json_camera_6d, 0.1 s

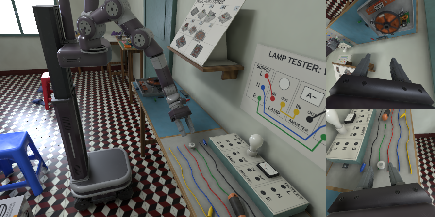R 118 112 912, 37 90 -21, -84 23 -49, 43. L -169 -474 1400, 66 75 9, 35 -40 85, 56. Base. Camera 603, 5 -87 -49
{"right": {"position": [0.118, 0.112, 0.912], "rotation": [0.393, -0.360, -0.846, -0.839, 0.235, -0.490], "gripper": 0.043}, "left": {"position": [-0.169, -0.474, 1.400], "rotation": [-0.670, 0.523, 0.527, 0.350, -0.405, 0.845], "gripper": 0.056}, "base": [0.000, 0.000, 0.000]}

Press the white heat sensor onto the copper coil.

{"right": {"position": [0.118, 0.115, 0.910], "rotation": [0.394, -0.359, -0.846, -0.839, 0.235, -0.490], "gripper": 0.043}, "left": {"position": [-0.168, -0.473, 1.397], "rotation": [-0.671, 0.520, 0.529, 0.349, -0.407, 0.844], "gripper": 0.056}, "base": [0.000, 0.003, 0.000]}
